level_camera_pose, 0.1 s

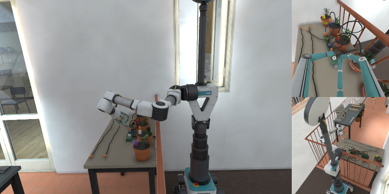R -187 530 1245, 35 66 66, 67 31 -67, 19, tips 0 -33 199, 6 4 200, -7 3 200. Base. Camera 746, -2 27 96, 100 6 0
R453632561535566566567531433019t500500500i500500500m500500500 B500500500

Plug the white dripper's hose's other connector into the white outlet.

R444628569528574561552542425018i499500500
